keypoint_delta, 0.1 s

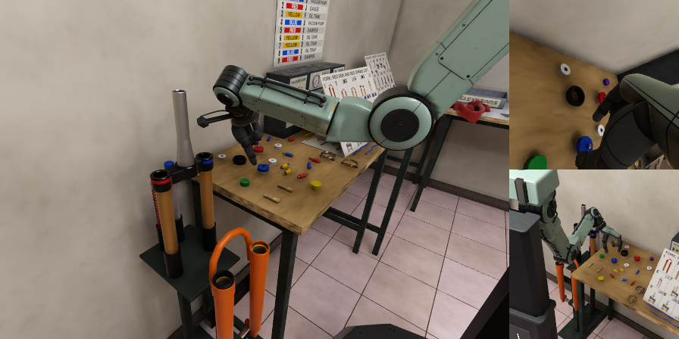R 3 351 745, 34 94 3, -10 1 99, 35, tips 19 19 149, 19 94 150, 8 52 90, -13 49 80. Base. Camera 622, 2 48 88, 100 -3 0

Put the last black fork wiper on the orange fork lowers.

R472511526520494516514492506t500500500i500500500m500500500r500500500
